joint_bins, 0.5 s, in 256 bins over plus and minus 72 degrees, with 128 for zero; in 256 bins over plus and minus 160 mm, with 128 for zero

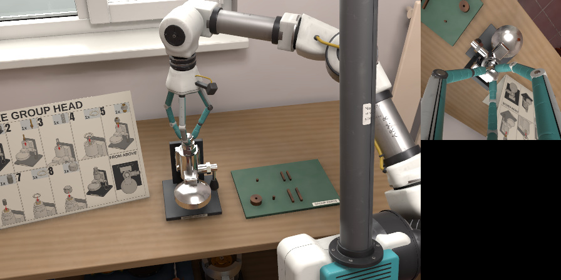R joints 150 -5 -115 59 -40 92 138, 571 179 216, 0 0 -100, -12 99 0, 21, tips 0 -16 199, 17 5 199, -11 12 199. Torso joints 141. Base. Camera -351 365 928, 76 -20 -61, -27 -96 -2

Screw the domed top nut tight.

128 128 128 128 128 128 128 35 128 101 139 167 138 145 102 156 145 128 128 128 128
